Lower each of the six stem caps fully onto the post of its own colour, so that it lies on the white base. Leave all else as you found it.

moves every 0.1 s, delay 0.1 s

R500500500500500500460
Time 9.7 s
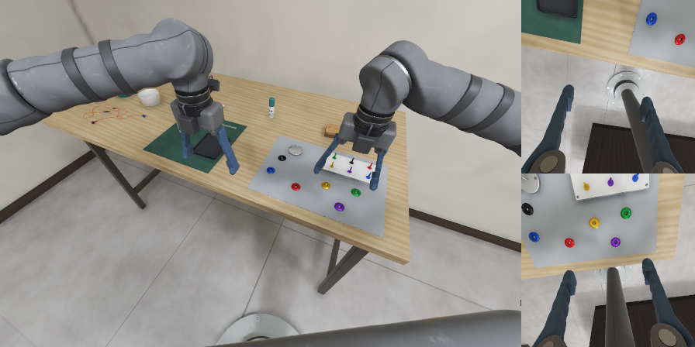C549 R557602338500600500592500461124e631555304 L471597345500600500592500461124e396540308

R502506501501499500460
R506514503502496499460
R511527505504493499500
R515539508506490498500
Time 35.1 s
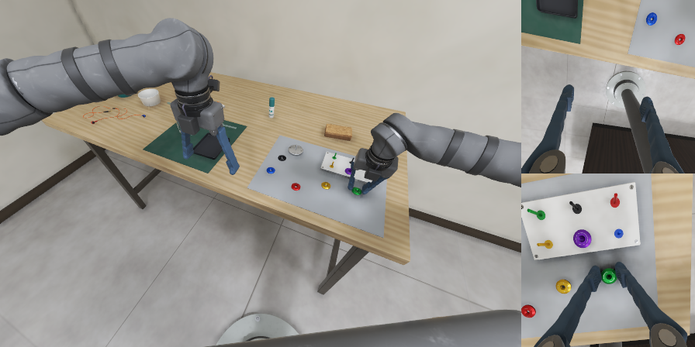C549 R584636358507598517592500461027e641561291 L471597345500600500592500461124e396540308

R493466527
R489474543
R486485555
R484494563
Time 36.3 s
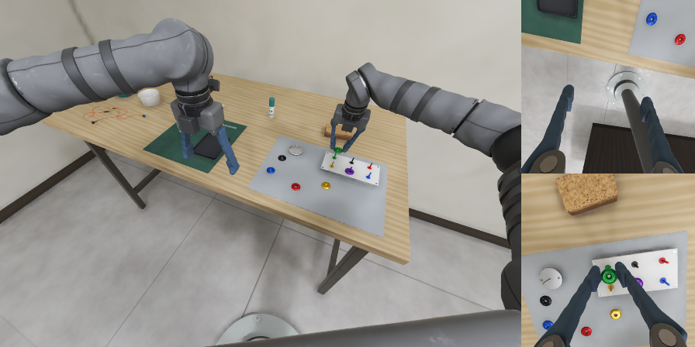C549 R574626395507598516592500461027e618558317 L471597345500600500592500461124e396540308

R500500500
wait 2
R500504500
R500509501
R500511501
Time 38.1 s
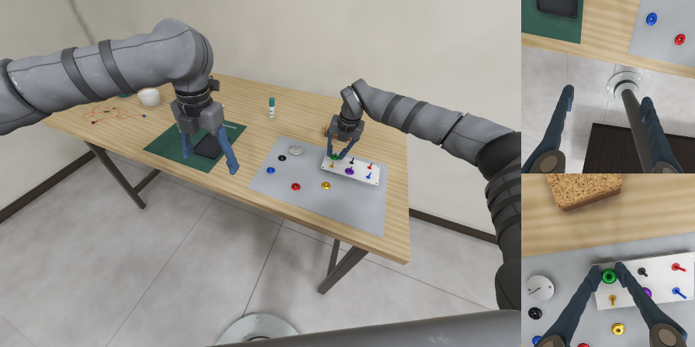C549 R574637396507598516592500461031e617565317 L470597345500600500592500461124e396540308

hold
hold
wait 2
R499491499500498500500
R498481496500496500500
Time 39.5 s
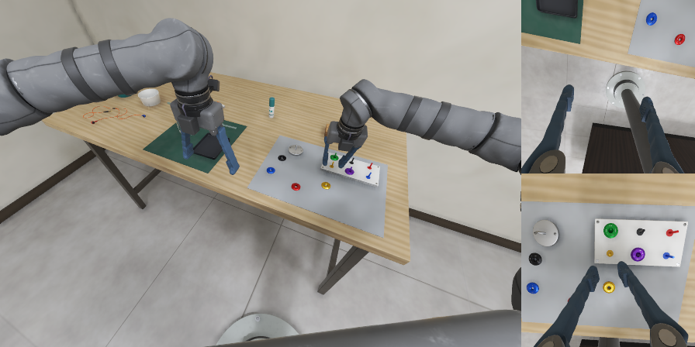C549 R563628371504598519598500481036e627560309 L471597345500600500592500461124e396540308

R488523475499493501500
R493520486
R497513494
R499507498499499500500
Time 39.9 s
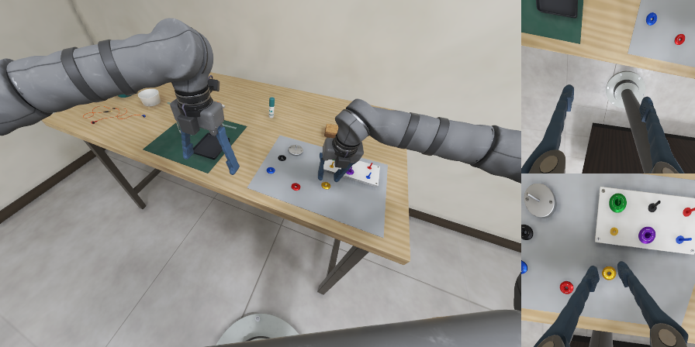C549 R560635365502598518599500487036e628563307 L470597345500600500592500461124e396540308

hold
hold
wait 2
R499505500500500500494
R499510499
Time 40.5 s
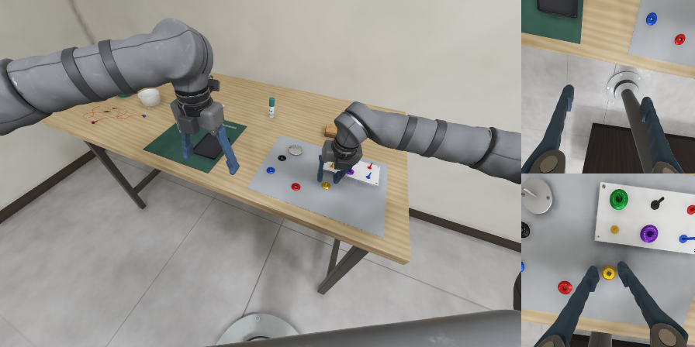C549 R560635364502598518599500488036e628563307 L470597345500600500592500461124e396540308

R499513499
R500513499
R500511500
R500510499
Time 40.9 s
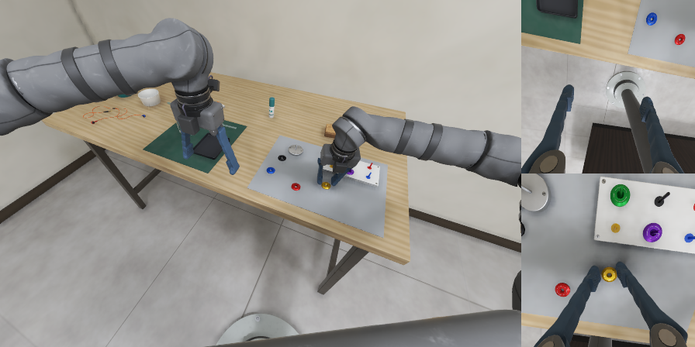C549 R560639364502598518599500488030e628565307 L471597345500600500592500461124e396540308

R500508499
R500508498
R500508498500500500493
hold
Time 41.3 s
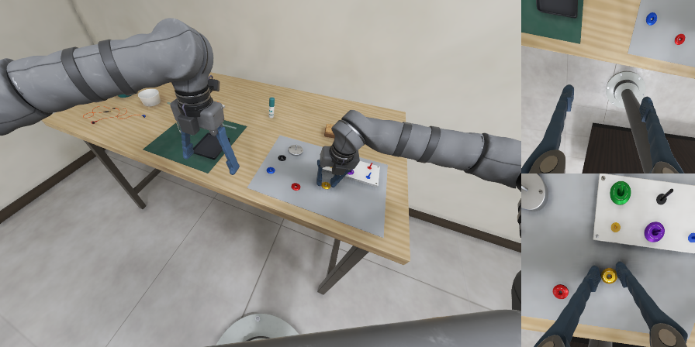C549 R560640364502598518599500488030e628565307 L471597345500600500592500461124e396540308

hold
R500508498499500500504
R500508498499501500500
R501508498500508500500
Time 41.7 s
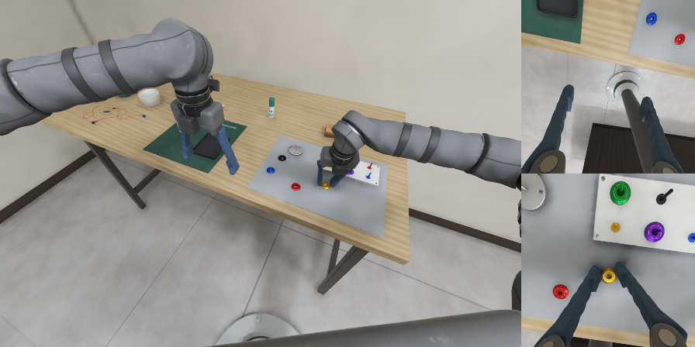C549 R560640364502598518599500488028e628565307 L471597345500600500592500461124e396540308

R501508498500515500500
R502508498500522500500
R502507498499523500500
R502504499499517500500
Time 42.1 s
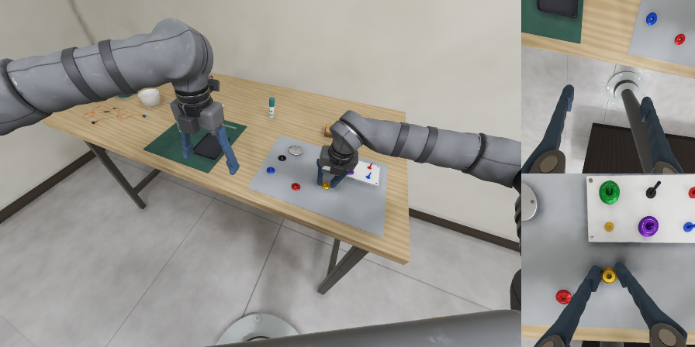C549 R560640364506598518595500469028e626566308 L470597345500600500592500461124e396540308

R501500500499510500500
R501496500500504500500
R501494501
R500493500
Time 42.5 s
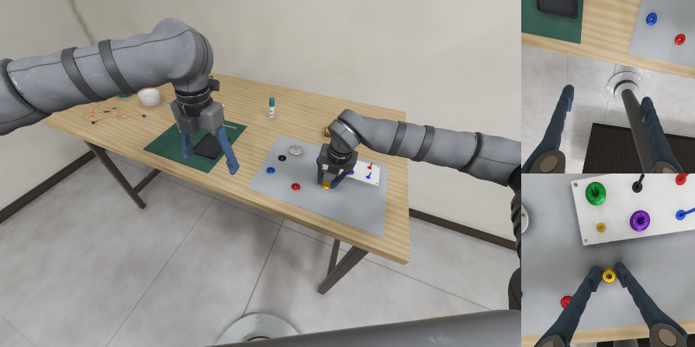C549 R560639364507598517592500461027e626566309 L471597345500600500592500461124e396540308

R500496500
hold
hold
R501492501
R502483503
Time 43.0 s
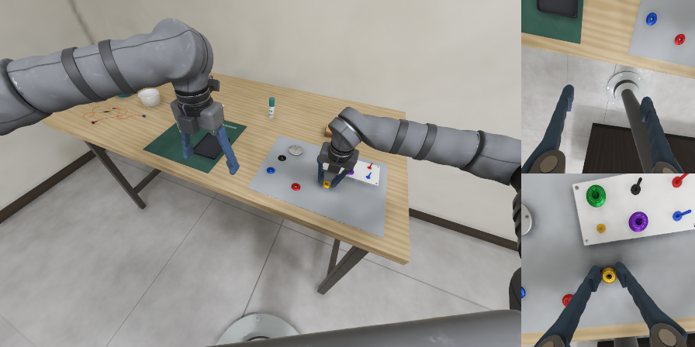C549 R561638364507598517592500461027e626565309 L471597345500600500592500461124e396540308

R504472510e500490501
R508467518
R513472530
R517481538
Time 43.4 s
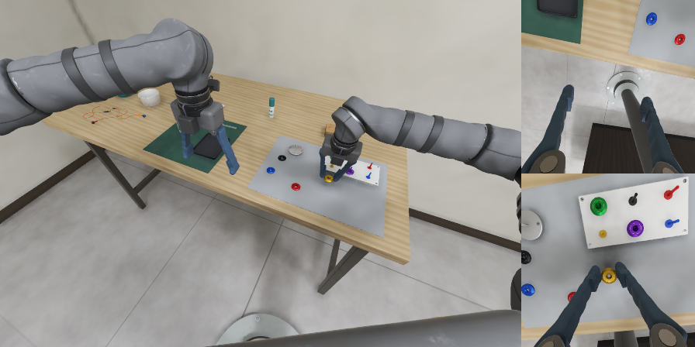C549 R562630368507598517592500461027e626561309 L471597345500600500592500461124e396540308

R518491541
R516497537
R513499529
R509500520
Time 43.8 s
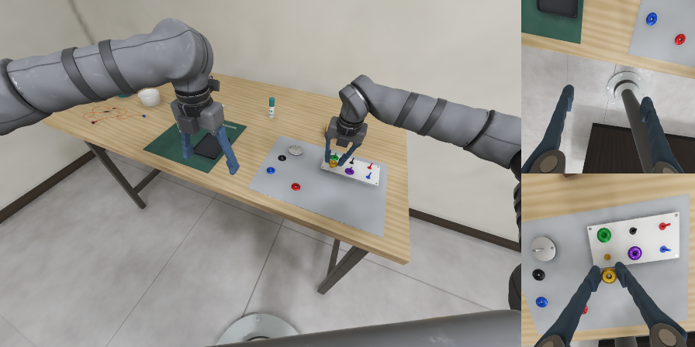C549 R568626380507598516592500461027e623560312 L470597345500600500592500461124e396540308

R505500512
hold
hold
hold
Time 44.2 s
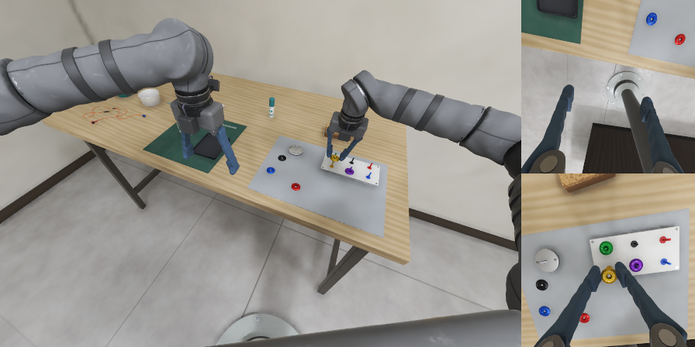C549 R569626384507598517592500461027e622559313 L471597345500600500592500461124e396540308

hold
R500504500
R500508500
R500511500
R500511500
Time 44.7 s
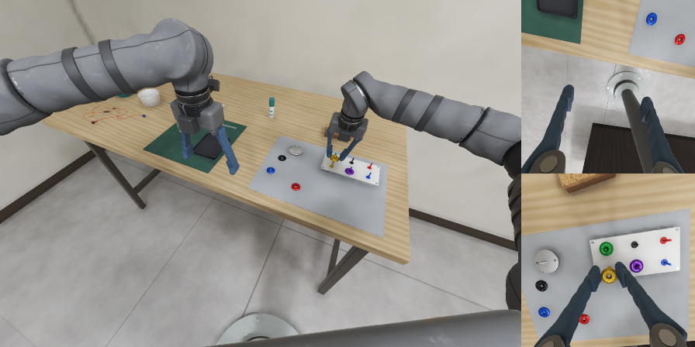C549 R569628384507598517592500461027e622560313 L471597345500600500592500461124e396540308

R500510500
R500509500
R500510500
R500512500
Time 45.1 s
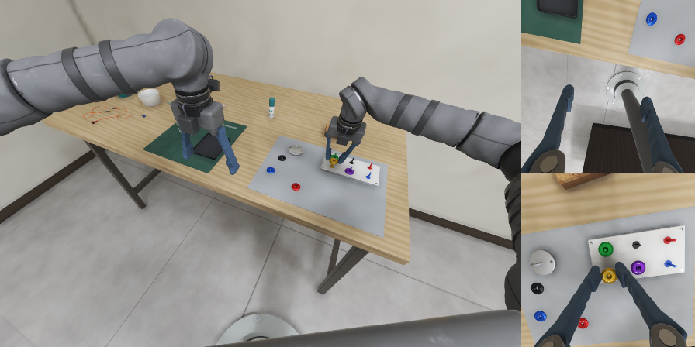C549 R569631384507598517592500461027e622562313 L470597345500600500592500461124e396540308

R500513500
R500512500
R500510500
R500508500500500500510
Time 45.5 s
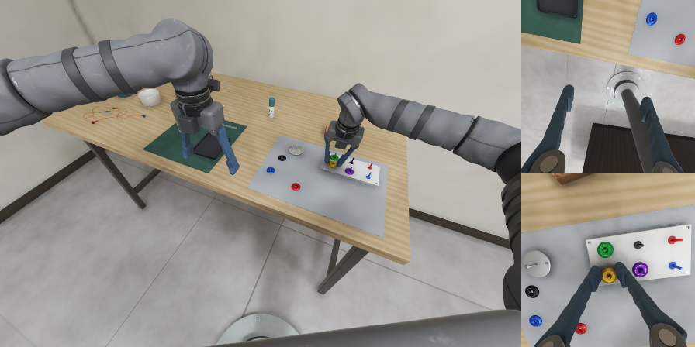C549 R569635384507598517592500461027e622564313 L470597345500600500592500461124e396540308

R500506500500500500509
R500504500
hold
hold
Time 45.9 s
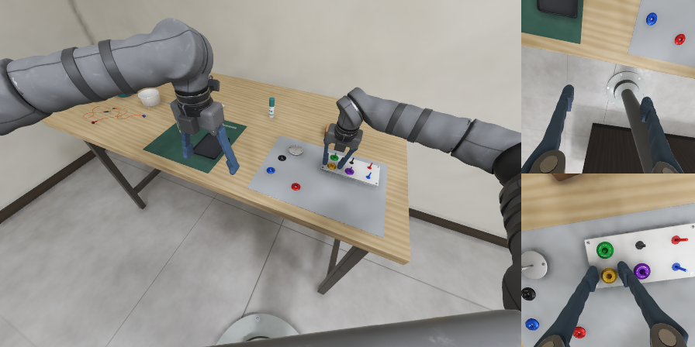C549 R569637384507598517592500461037e622564313 L471597345500600500592500461124e396540308

hold
R499492499500499500500
R497482498500497500500
R489472494500495500500
R480470488500493500500
R466478481500492500500
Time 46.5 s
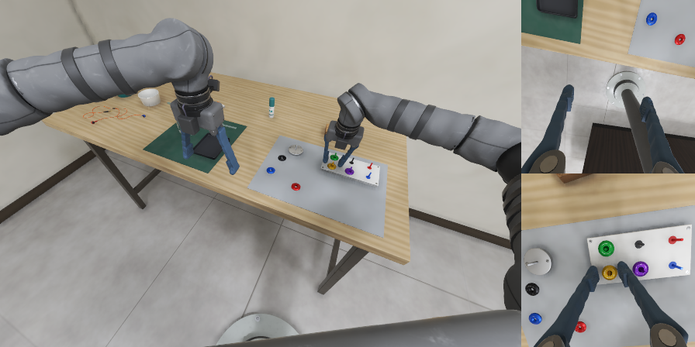C549 R568631383506598517593500464036e622561313 L471597345500600500592500461124e396540308

R456488474500491500500
R450496470499491500500e486502511
R448499469499491500500e483504513
R447502469499491500500e480506514
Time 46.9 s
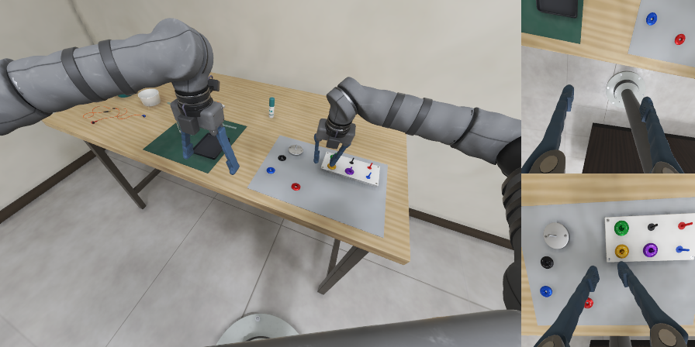C549 R554627375505598518596500474036e618560316 L470597345500600500592500461124e396540308

R448505469500491500500
R456513473500491500500
R467519479500493500500
R479521487499494501500
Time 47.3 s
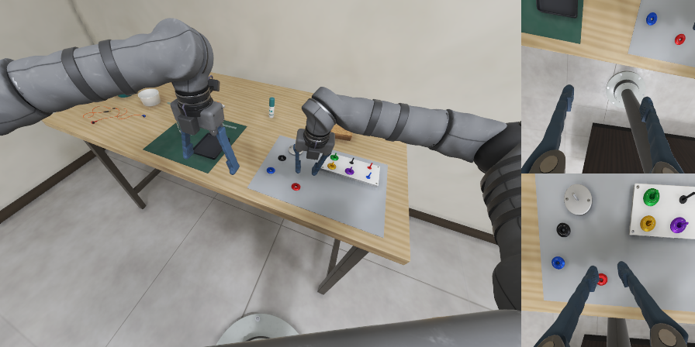C549 R538629365504598519599499484036e611563320 L471597345500600500592500461124e396540308

R488519494
R495512498
R499506499500499500500
hold
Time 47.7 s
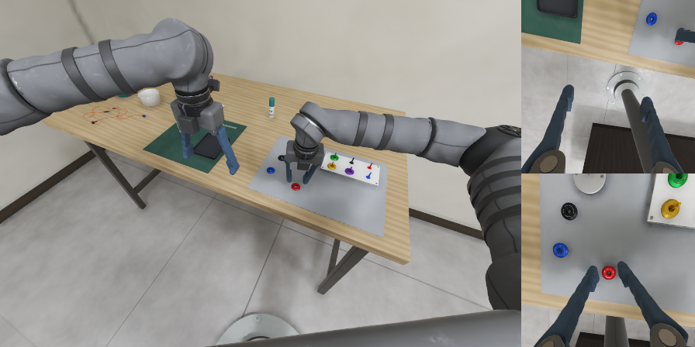C549 R534635363502598518599500488036e610565321 L471597345500600500592500461124e396540308

hold
R500500500
hold
R500503500500500500494
R500508500
R499512500
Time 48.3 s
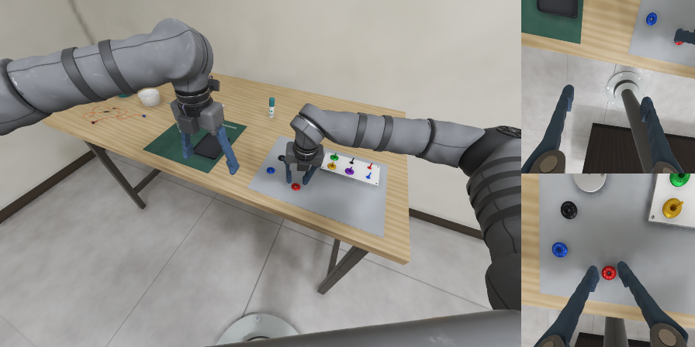C549 R534635363502598518599500488036e610566321 L471597345500600500592500461124e396540308

R499513500
R500512499
R500510499
R500509499
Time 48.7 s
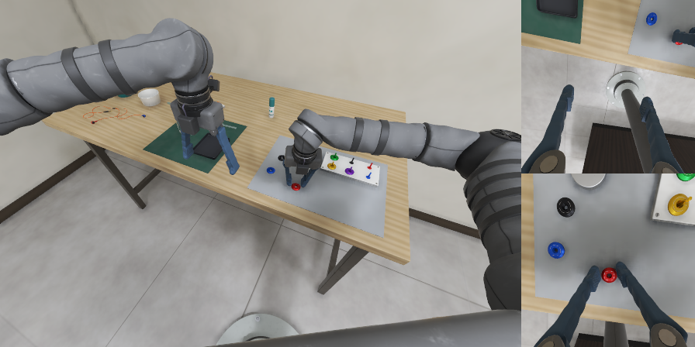C549 R534639363502598518599500488030e609568321 L471597345500600500592500461124e396540308

R500508499
R500508499
R500508499500500500494
hold
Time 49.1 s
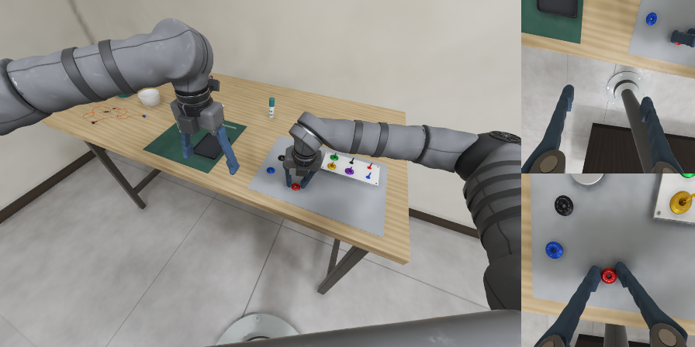C549 R533640363502598518599500488030e610568321 L470597345500600500592500461124e396540308

hold
hold
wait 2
R501508499500504500500
R501508499500511500500
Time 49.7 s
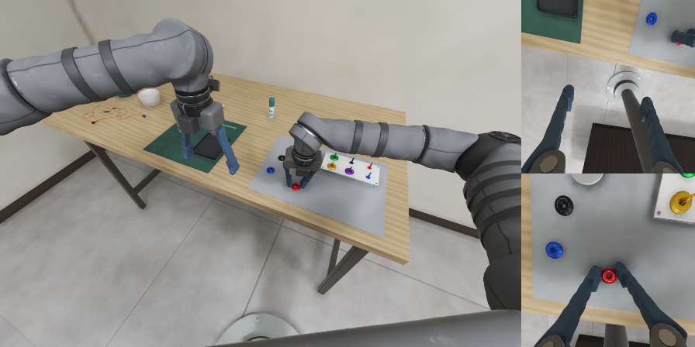C549 R534640363502598518599500487028e610568321 L470597345500600500592500461124e396540308

R502508498500519500500
R502508498499523500500
R502506498499521500500
R501502499
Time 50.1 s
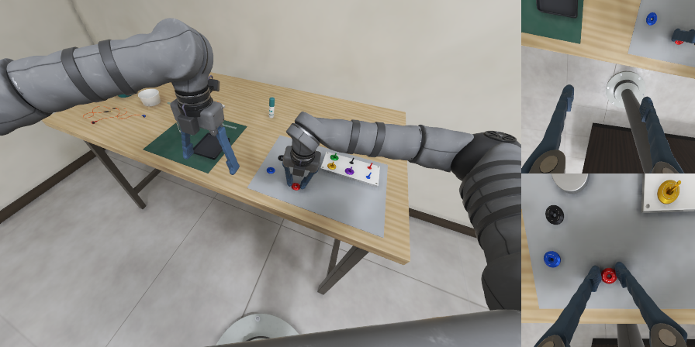C549 R534640363506598518594500467027e608569322 L471597345500600500592500461124e396540308

R501498499
R501495500e500501500
R501493500500501500500
hold
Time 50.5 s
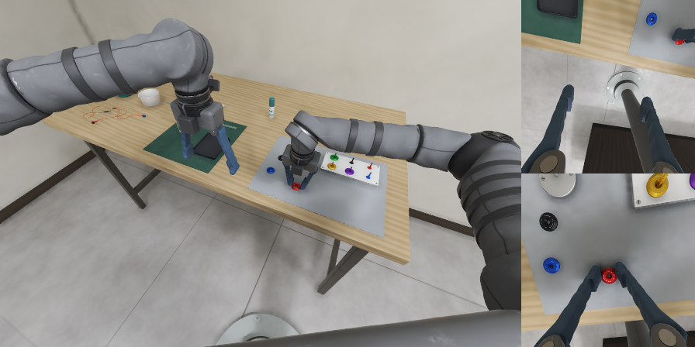C549 R534639363507598517592500461027e608569322 L471597345500600500592500461124e396540308

hold
hold
hold
R501490500
R504479501
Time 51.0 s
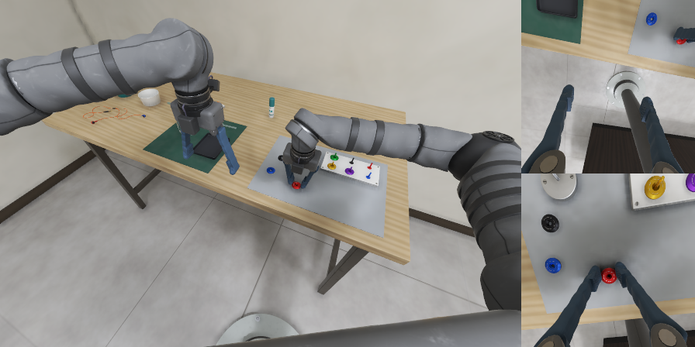C549 R534638363507598517592500461027e608568322 L471597345500600500592500461124e396540308

R514468504
R527465508
R542474512
R554485515
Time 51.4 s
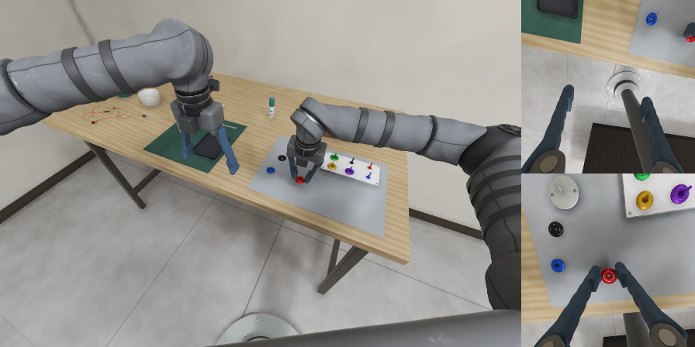C549 R540629364507598517592500461027e613562319 L471597345500600500592500461124e396540308

R561495517
R564499518
R565500518e532499472
R565500518
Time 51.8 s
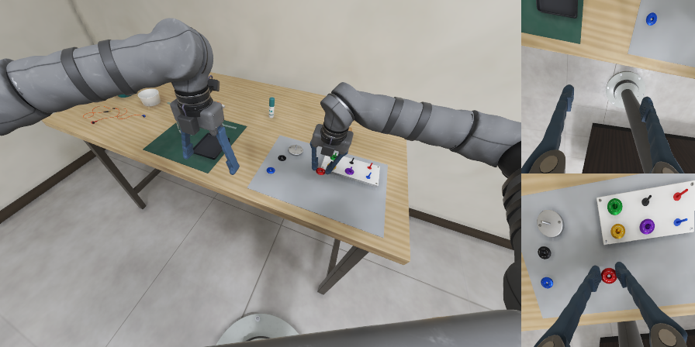C549 R559626370507598517592500461027e625560311 L470597345500600500592500461124e396540308

R565500518
R564500518
R564499518
R563499518
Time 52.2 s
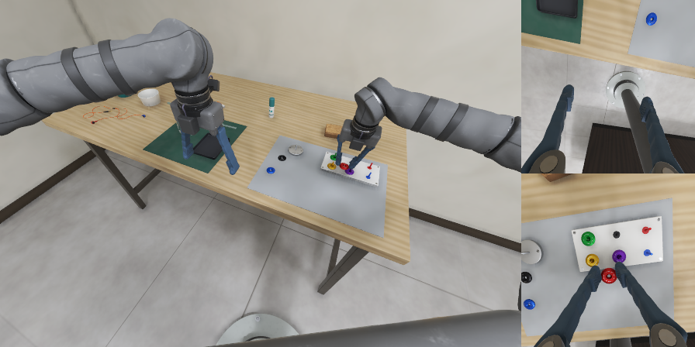C549 R580627376507598516592500461027e633559303 L470597345500600500592500461124e396540308

R558500516
R549500514
R537500511
R526500508
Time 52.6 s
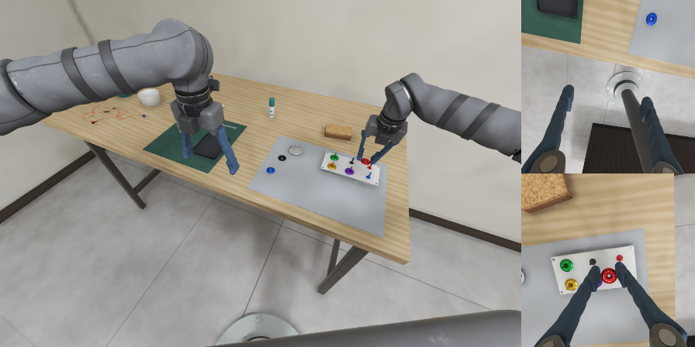C549 R598626381507598516592500461027e636558298 L470597345500600500592500461124e396540308

R515500504
hold
hold
hold
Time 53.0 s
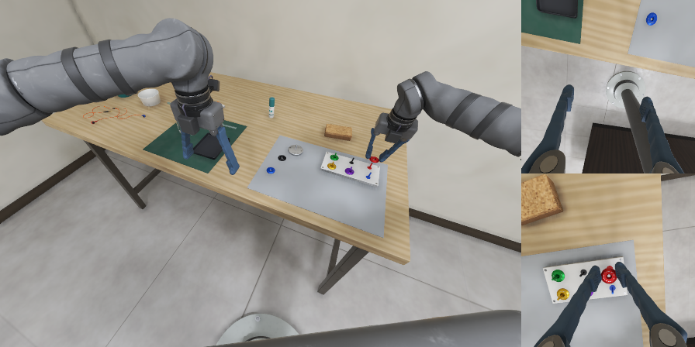C549 R604626383507598517592500461027e637558297 L470597345500600500592500461124e396540308

R500504500
R500508501
R500511501
R500511501
R500510500
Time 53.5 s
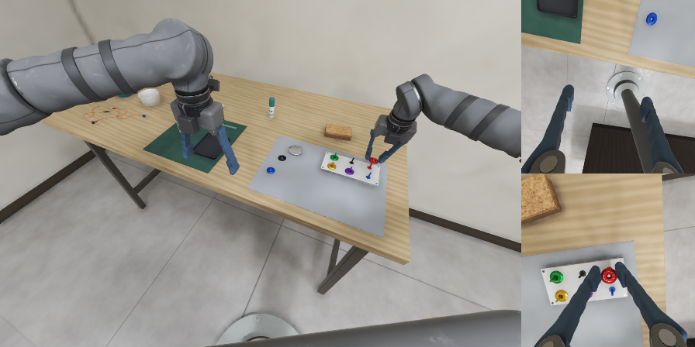C549 R604629383507598517592500461027e637559298 L471597345500600500592500461124e396540308

R500509500
R500510500
R500511500
R500512500
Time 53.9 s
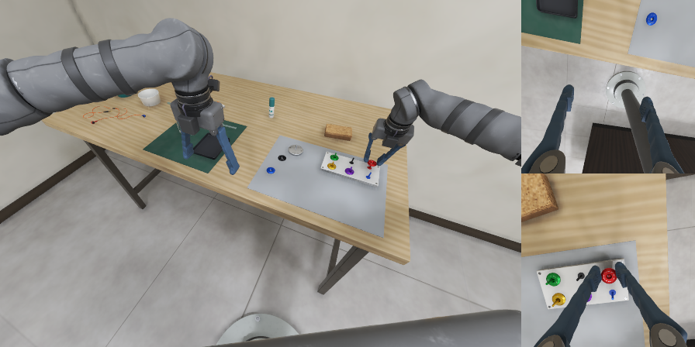C549 R604633383507598517592500461027e636560298 L470597345500600500592500461124e396540308

R500512500
R500511500
R500509500500500500510
R500506500500500500508
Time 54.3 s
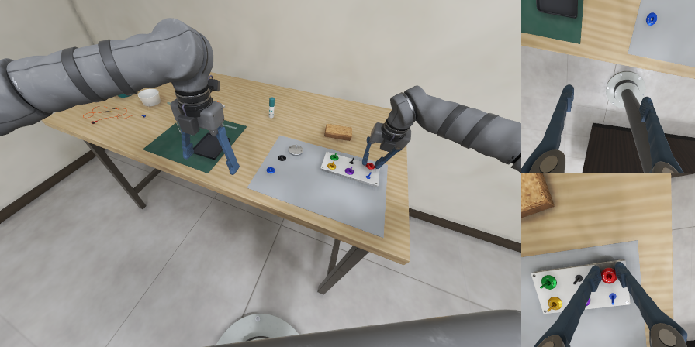C549 R604636383507598517592500461027e636562298 L471597345500600500592500461124e396540308

hold
hold
hold
R500501500
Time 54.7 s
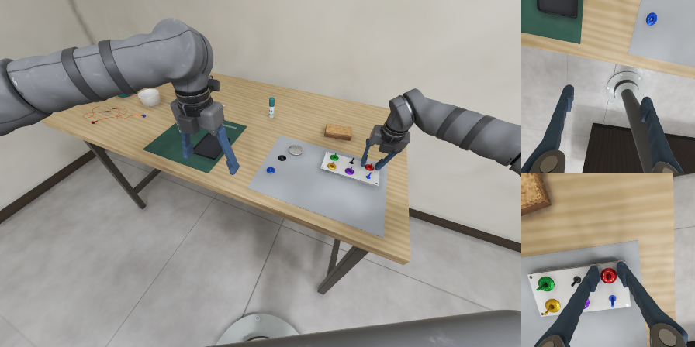C549 R604637383507598517592500461035e636562298 L471597345500600500592500461124e396540308

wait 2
R499490500500499500500
R496480501500498500500
R485471503500497500500
R471471506500496500500
